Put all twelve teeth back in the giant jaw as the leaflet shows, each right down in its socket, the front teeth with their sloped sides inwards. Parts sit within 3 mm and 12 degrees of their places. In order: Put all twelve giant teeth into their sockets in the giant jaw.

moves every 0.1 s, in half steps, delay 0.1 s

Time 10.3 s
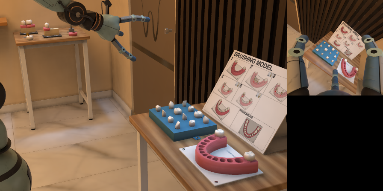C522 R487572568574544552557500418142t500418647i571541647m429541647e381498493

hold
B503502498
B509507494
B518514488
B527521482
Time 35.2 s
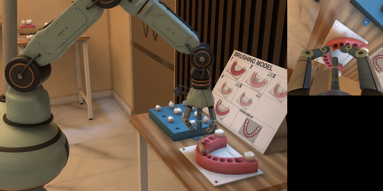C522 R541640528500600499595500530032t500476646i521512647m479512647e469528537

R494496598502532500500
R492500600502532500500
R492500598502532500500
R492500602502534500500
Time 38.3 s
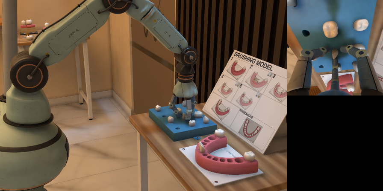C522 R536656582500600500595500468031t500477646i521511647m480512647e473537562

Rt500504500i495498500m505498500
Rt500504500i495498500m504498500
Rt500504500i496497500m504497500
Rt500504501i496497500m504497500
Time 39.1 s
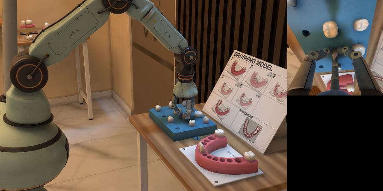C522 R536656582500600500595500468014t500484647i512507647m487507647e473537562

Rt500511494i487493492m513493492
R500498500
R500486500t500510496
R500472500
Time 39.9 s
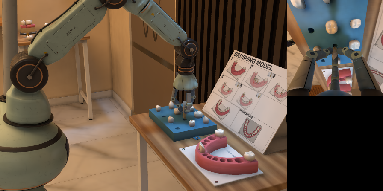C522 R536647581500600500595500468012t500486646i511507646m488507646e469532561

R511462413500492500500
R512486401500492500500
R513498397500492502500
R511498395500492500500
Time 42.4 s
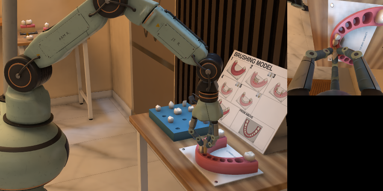C522 R544646507499600502600501491011t500485645i511506646m488506646e475535526

R500510502504498502500
R500510500
R500510500
R500510500
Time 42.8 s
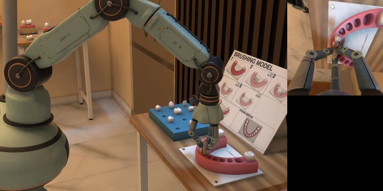C522 R544648507498600504600502492011t500485645i511506646m488506646e476537526

R500510500
R500510500
R500510500
R500510500i490491493m511493494
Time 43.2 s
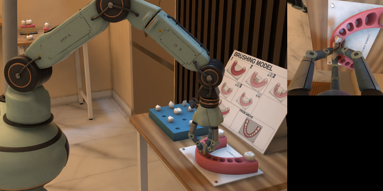C522 R544650507498600504600502492011t500485645i511506646m488506646e476538526

R500510500
R500510502
R500510502
R500510500
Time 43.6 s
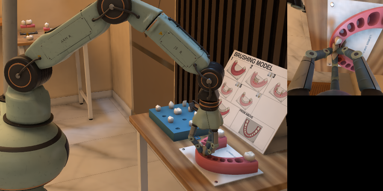C522 R544653508498600504600502492012t500485645i511506646m488506646e477539525

R500508500
R500504500
hold
hold
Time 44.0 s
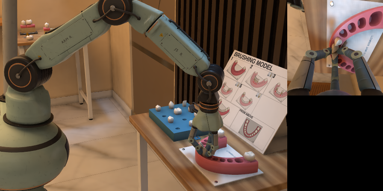C522 R544654508498600504600502492012t500485645i511506646m488506646e478540525

R500500500t500506497i495496497m506497497
R500496500t500499500i499500500m501500500
R500486500t500498500i502501500m498501500
R500470502500502500500t500496500i503502500m496502500
R500448514500506500500t500493500i508504500m493504500
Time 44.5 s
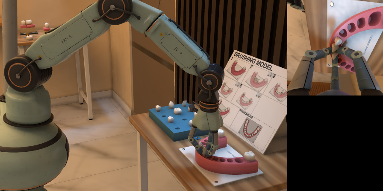C522 R544652508498600504600502491016t500483646i513507646m486507646e476538526

R498434532500510500500t500493500i508505500m493504500
R496448564500516500500t500496501
R497474594500520500500m498502501
R497490606500520500500i501501501
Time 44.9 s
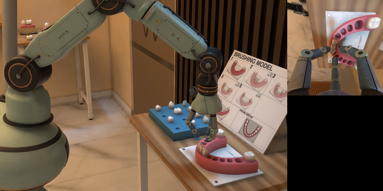C522 R543641518499600504598502482031t500476646i521512646m480511646e472531533

R497496608500520500500
R497500608500520500500
R497500608500522500500
R497500606500522500500
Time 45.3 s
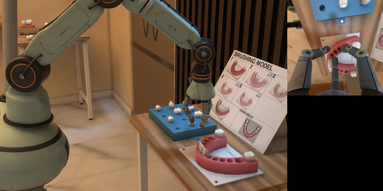C522 R543640542499600503594501467032t500476647i521512647m479512647e470529544

R495500610500520500500
R495500606500520500500
R497500606502520500500
R497500608502520500500
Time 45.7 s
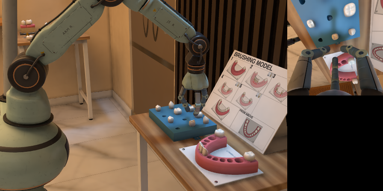C522 R542640566500600502588501452032t500476647i521512647m479512647e470530554

R497500606500520500500
R495500606500520500500
R495500610500522500500
R497500608500522500500
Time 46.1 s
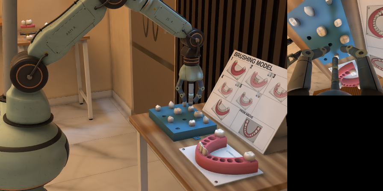C522 R541640589500600502579501439032t500476647i521512647m479512647e470534565

R497502606500520500500
R497512594500518500500
R498522582500516500500
R498526550500512500500
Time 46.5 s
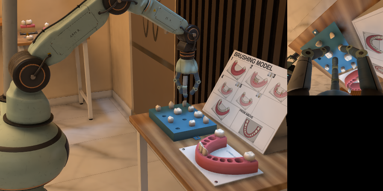C522 R540642611500600500569500428032t500476647i521512647m479512647e471542576

R500524520
R500514504500502500500
R500508500
hold
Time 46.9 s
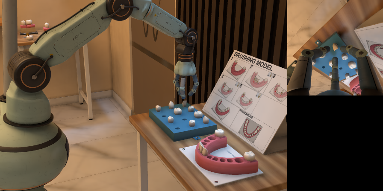C522 R540646616499600500566500425032t500476647i521512647m480512647e472545578

hold
hold
R500506500
R500516500500500498500
R500526500
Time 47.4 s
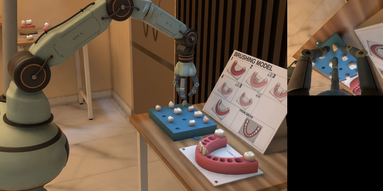C522 R540647616500600500566500425032t500476647i521512647m480512647e472546578

R500532500
R500532500
R500528500
R500520500
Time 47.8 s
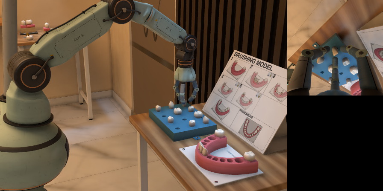C522 R540654616500600500566500425032t500476647i521512647m480512647e474549579

R500512500
R498506500
hold
R500500500
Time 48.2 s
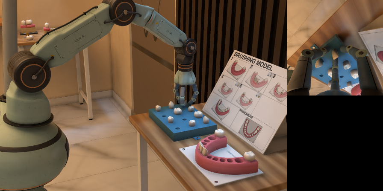C522 R540656616500600500566500425032t500476647i521512647m480512647e474549579

hold
Rt500505500i495497500m505497500
R500502500
Rt500505500i495497500m505497500
Rt500505500i495497500m505497500
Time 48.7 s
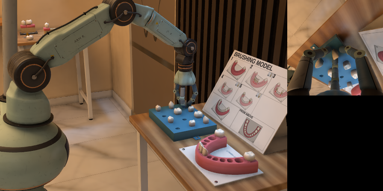C522 R540656616500600500566500425022t500481647i517510647m484509647e474550579

Rt500505500i495497500m505497500
Rt500505500i494497500m505497500
Rt500501500i494497499m501499499
Rt500502499i496498498m504497498
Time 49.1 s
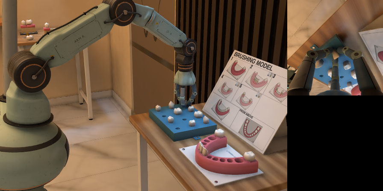C522 R540656616500600500566500425014t500485647i513508648m487508648e474550579

Rt500507497i492495495m510494495
Rt500509496i490494494m513494494
Rt500509496
hold
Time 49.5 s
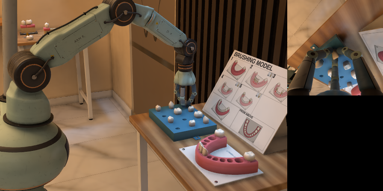C522 R540656616500600500566500425012t500486647i511507647m487507647e474550579

hold
R500486500
R500470500
R500452498500504500500
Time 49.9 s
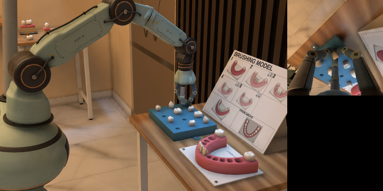C522 R540654616500600500566500425012t500486647i512507647m487507647e474549579

R501440490500508500500
R503436462500516500500
R504442432500524500500
R505460408500526502500
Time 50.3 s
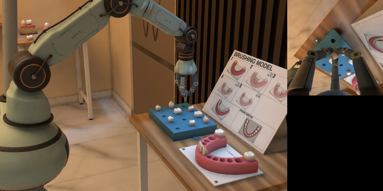C522 R541640608501600500556500417012t500486647i512507647m487507647e470539573

R506484398500526502500m512493493
R509498394500526500500
R509500392500528500500
R507500392498528500500m511494494
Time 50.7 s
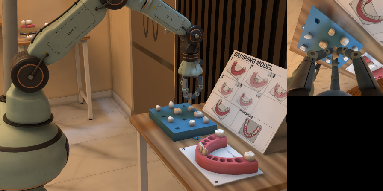C522 R543638585500600501538501407012t500486647i512507647m488507647e470532562

R507500392498526500500
R507502394500526502500
R507500392500526502500
R507500392498526500500
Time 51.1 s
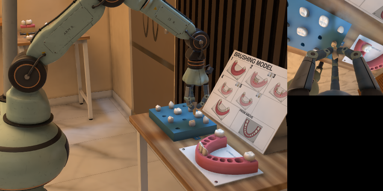C522 R544638561500600501519501402012t500486647i512507647m488507647e470530551

R507500390498528500500
R507502394498526500500
R507502394498526500500
R507500392500526500500
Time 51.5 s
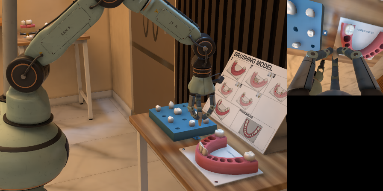C522 R546638537500600500498500400012t500486647i512507647m488507647e471530541

R507500392500528500500
R507502392498528500500
R507504394498526500500
R507516408498524500500
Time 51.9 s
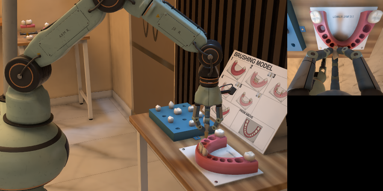C522 R547639513500600500478500403012t500486647i512507647m488507647e473533530

R505528426498520500500
R503532460500512500500
R501528488
R500516500
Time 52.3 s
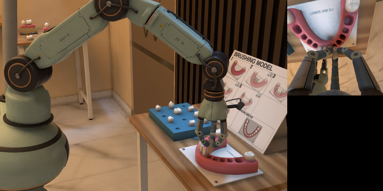C522 R548645503500600501468501405012t500486647i512507647m488507647e476538525

R500508502
hold
hold
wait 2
R500504502500500504500
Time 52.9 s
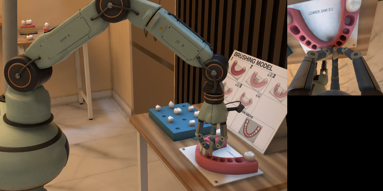C522 R548646503500600500468500405012t500486647i512507647m488507647e476538525

R498506502499502506500
R498508502
R500508502500500502500
R500510502500500502500i492494495
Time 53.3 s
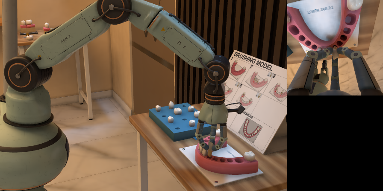C522 R547647504498600500467499406012t500486647i512507647m488507647e477539525

R500510500
R500510500
R500510500
R500512500
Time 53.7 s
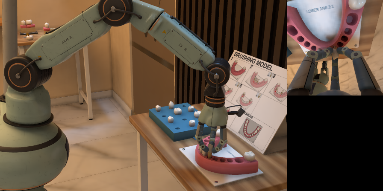C522 R547649504497600500467499406012t500486647i512506647m488507647e478541525

R500510500
R500510500
R500510500
R500510500
